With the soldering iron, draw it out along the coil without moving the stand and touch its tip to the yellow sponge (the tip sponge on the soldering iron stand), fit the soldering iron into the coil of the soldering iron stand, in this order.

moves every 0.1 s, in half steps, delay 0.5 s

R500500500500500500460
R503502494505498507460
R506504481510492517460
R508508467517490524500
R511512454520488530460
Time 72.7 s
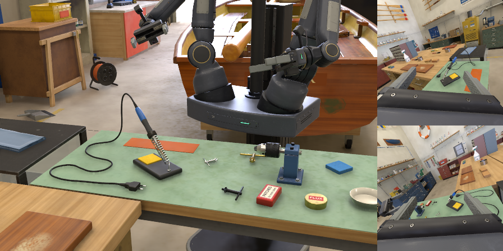C520 R465563647507507400407537496110e517505711 L551575581405507470474539589110e619507643

R512512448520488532466
R512512446520486532500
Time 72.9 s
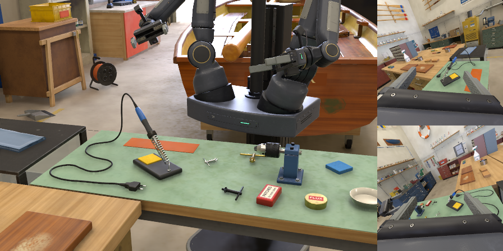C520 R466564646507508401407536496110e518505711 L551575581405507470474538589110e619507642

R512514446522486532500
R510514449522488532500
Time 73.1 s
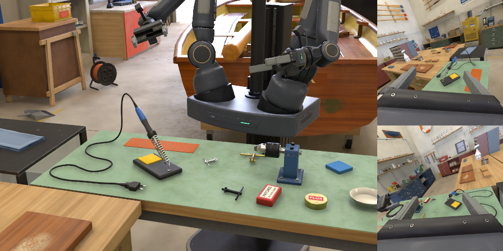C520 R466565643510515402404528494087e519506712 L551575581405507470474538589110e619507642

R510514450520488532500
R510514450520488532500
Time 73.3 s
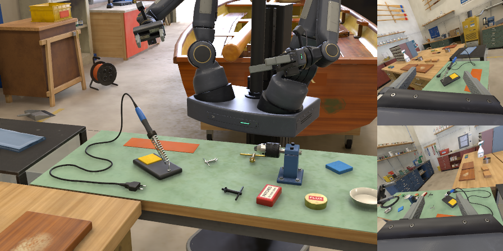C520 R468566637513523404402517491059e520506713 L551575581405507470474538589110e619507642

R508514449520488532500
R508516449520488532500
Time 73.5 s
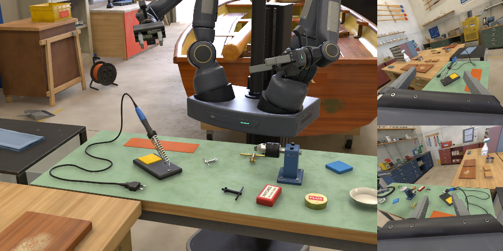C520 R469567631515532407401506486053e520506714 L551575581405507470474538589110e619507642

R506516451520488532500
R506516451520488532500e466496484
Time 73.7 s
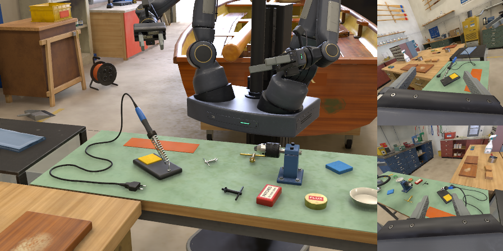C520 R470569626515541410402496482053e519506715 L551575581405507470474538589110e619507642

R505516451522488532500e462496480
R505518451522488530500e453498477
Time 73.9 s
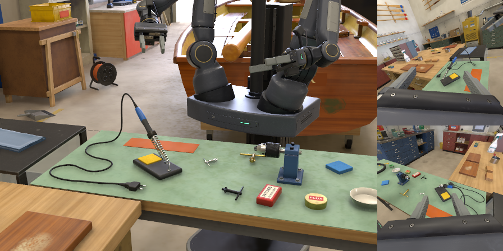C520 R471571620513549414404485477053e516506715 L551575581405507470474538589110e619507642

R503514457517488526500
R503510472510492519500
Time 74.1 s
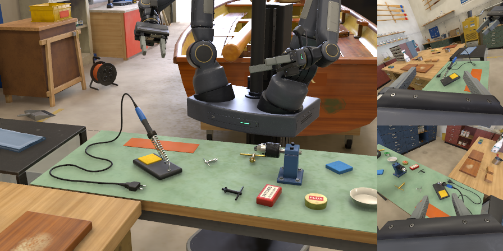C520 R472573615511557419407476471053e513506715 L551575581405507470474538589110e619507642

R502508480508494515500
R502506482508494513500
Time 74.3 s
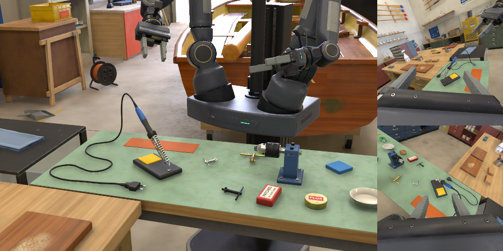C520 R472574609508564424412468464053e509505713 L551575581405507470474538589110e619507642

R502506482508496513500
R500504482508496513500
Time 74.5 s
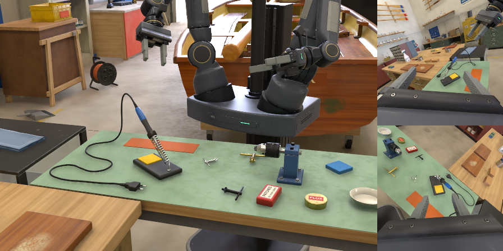C520 R473576604504570429417462458053e503505710 L551575581405507470474538589110e619507643

R499506478510494515500
R501510476510492515500
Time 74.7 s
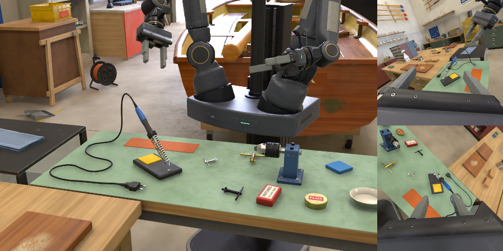C520 R473577602502572431421459455053e500506709 L551575581405507470474538589110e619507643

R503512475510492515500
R501514472512492519500
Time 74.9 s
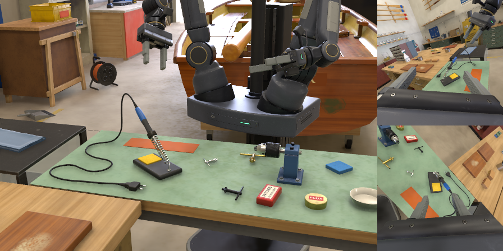C520 R473578600500574433423457452053e497506708 L551575581405507470474538589110e619507643

R498520464517490526500
R497528458520488530500
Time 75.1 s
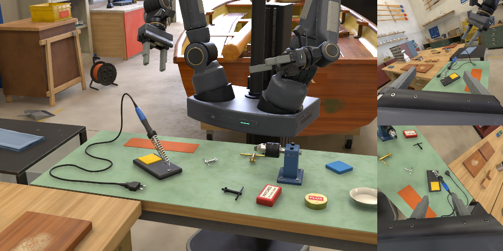C520 R473578597497576435427454450053e498505704 L551575581405507470474538589110e619507643

R495532456520486532500
R491532461520486530500
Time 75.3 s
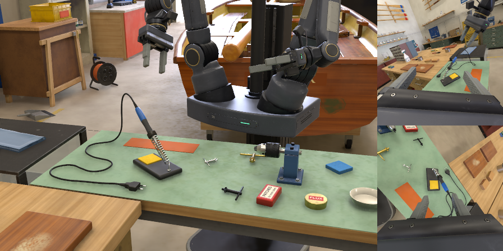C520 R473580595494579438431452446053e502504698 L551575581405507470474538589110e619507643

R489530471517488528500e536516431
R488526479515490526500e532516446
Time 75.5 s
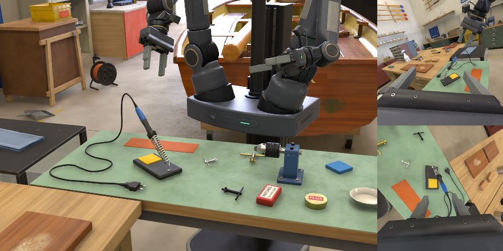C520 R473582591489581443438450440053e508504690 L551575581405507470474538589110e619507643

R488520487513492523500
R491514495510494515500
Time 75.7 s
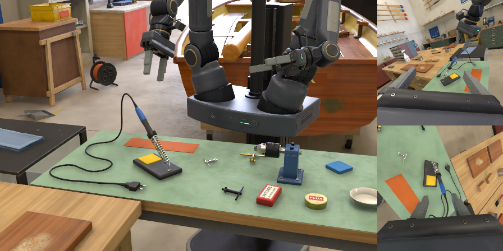C520 R472586586482584448447448433053e514505680 L551575581405507470474538589110e619507643

hold
R498498502500500502500
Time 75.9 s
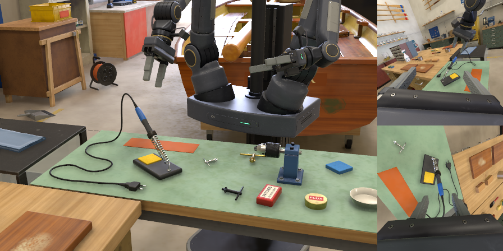C520 R471589582475585454456447427053e518506673 L551575581405507470474538589110e619507642

hold
hold
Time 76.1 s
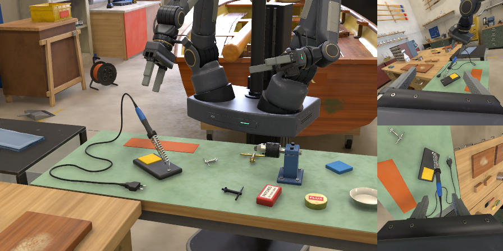C520 R470592580470585457463448423053e521508668 L551575581405507470474538589110e619507642

hold
hold
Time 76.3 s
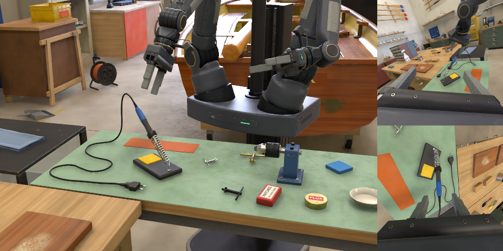C520 R469592580468585458465448422053e522509666 L551575581405507470474538589110e619507642

R501498506
hold
